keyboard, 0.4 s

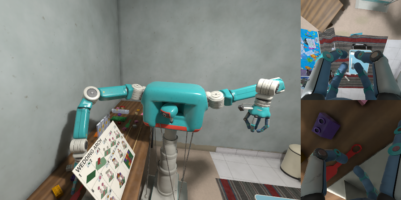R -345 682 583, 2 100 -4, 99 -2 -13, 19, tips 0 -17 111, 95 0 109, 0 16 111, -95 0 109. L 530 350 609, 0 100 0, -64 0 77, 23, tips 0 18 123, 18 0 123, 0 -18 123, -18 0 123. Base. Camera 710, 1 33 94, 100 -3 0

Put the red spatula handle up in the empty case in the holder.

R> f27 ring 0 0 1 L> x1
